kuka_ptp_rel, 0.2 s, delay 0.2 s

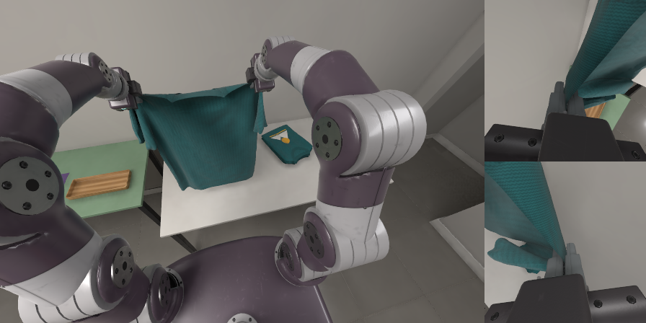R joints 1 -2 17 84 1 33 -92, 570 -192 1553, 74 0 -68, 68 0 74, 6. L joints 0 9 -6 98 0 30 -90, 569 193 1553, 74 1 -68, -68 0 -74, 7. Torso joints 991. Base. Camera 16 -17 1860, 60 -14 -79, -23 -97 0

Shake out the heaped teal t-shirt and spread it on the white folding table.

R: PTP_REL {A1 0.09, A2 -1.47, A3 0.38, A4 1.71, A5 0.09, A6 0.46, A7 -0.14}
R: GRIP(4.7)
L: PTP_REL {A1 0.00, A2 -1.35, A3 0.28, A4 1.60, A5 -0.01, A6 0.56, A7 0.02}
L: GRIP(4.5)
